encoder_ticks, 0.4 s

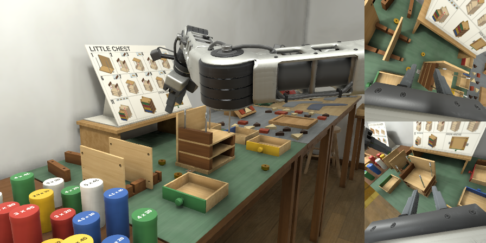R joints 95 73 -97 126 71 -35 -157, 474 -171 241, 62 53 -58, 65 -76 0, 34. L joints 81 42 -71 93 71 -72 -120, 586 159 229, 50 -25 -83, 10 -93 34, 44. Torso joints 434. Base. Camera 54 825 383, 59 -78 -23, -80 -60 0
3134,2875,939,3483,2860,1655,259,34,2971,2528,1241,3102,2856,1234,688,44,434,0,0,2048

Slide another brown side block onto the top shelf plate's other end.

3130,2874,937,3483,2852,1659,263,34,2892,2560,1294,2868,2998,1379,439,44,437,0,0,2048
